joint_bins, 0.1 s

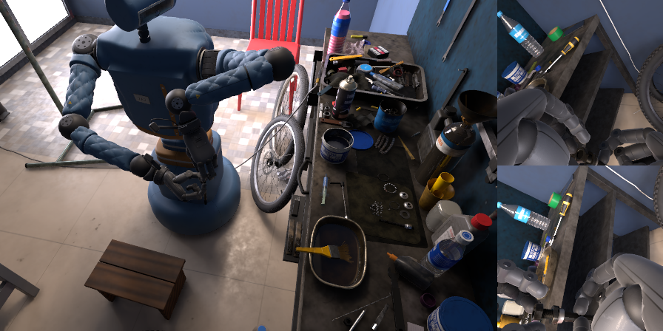R joints 83 -6 -90 71 -86 10 -92, 506 312 87, -42 91 3, 81 39 -44, 0, tips 17 37 107, 24 52 109, 6 45 63, -14 43 56. L joints 147 51 -125 126 79 -93 116, 507 304 146, -1 0 -100, -66 -75 1, 24, tips 17 -27 123, 25 -68 125, 6 -67 125, -13 -40 66. Torso joints 215. Camera 1057 563 876, -63 -13 -76, -20 98 0

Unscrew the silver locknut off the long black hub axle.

128 128 128 128 128 128 128 0 128 128 128 128 128 128 128 128 128 128 128 128 128 146 131 131 123 148 82 64 128 128 128 128 128 128 128 128 128 128 128 128 128
